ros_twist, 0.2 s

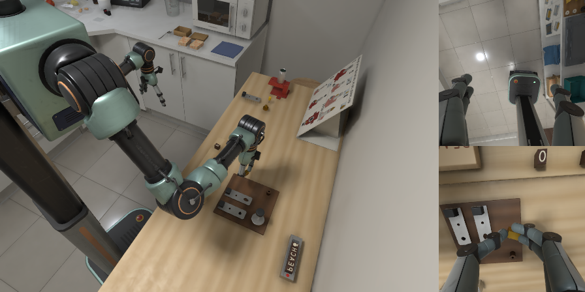R 418 -416 983, 1 -2 -100, 97 22 0, 10, tips 0 -15 145, 12 7 143, -12 17 147. L 474 185 989, 0 0 -100, 0 -100 0, 126, tips 0 75 145, 12 -74 147, -12 -74 147. Base. Camera -91 -688 1789, 51 40 -76, 65 -76 3

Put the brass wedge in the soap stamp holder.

right_twist: {linear: {x: -0.047, y: -0.269, z: 0.017}, angular: {x: -0.02, y: -0.04, z: -1.00}}
right_gripper: {position: 0.000}
right_thumb: {thumb_x: 0.000, thumb_y: 0.000, thumb_z: 0.000}
right_index: {index_x: 0.000, index_y: 0.000, index_z: 0.000}
right_middle: {middle_x: 0.000, middle_y: 0.000, middle_z: 0.000}
left_twist: {linear: {x: 0.000, y: 0.000, z: 0.000}, angular: {x: 0.00, y: 0.00, z: 0.00}}
left_gripper: {position: 0.126}
left_thumb: {thumb_x: 0.000, thumb_y: 0.000, thumb_z: 0.000}
left_index: {index_x: 0.000, index_y: 0.000, index_z: 0.000}
left_middle: {middle_x: 0.000, middle_y: 0.000, middle_z: 0.000}
cmd_vel: {linear: {x: 0.000, y: 0.000}, angular: {z: 0.00}}
